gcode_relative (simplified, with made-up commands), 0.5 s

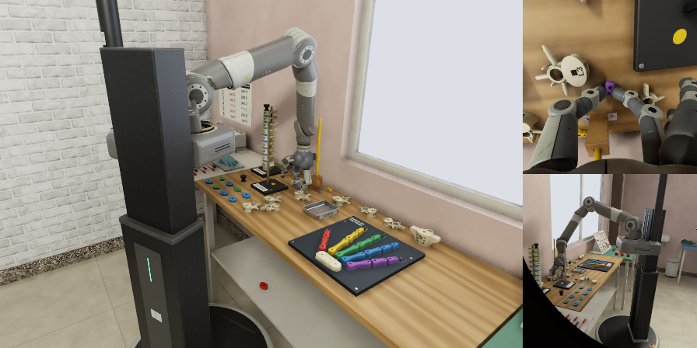R 614 -106 26, 3 5 -100, 54 84 5, 8, tips 0 -18 176, 30 117 163, 0 14 178, -30 118 162. Base. Camera -665 -705 644, 78 50 -37, 54 -84 0

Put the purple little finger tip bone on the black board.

G91 G1 X-0.6 Y0.4 Z9.5 A0.0 B0.0 C0.0 S0.0
M100 (ring) 0.0 -1.3 1.1
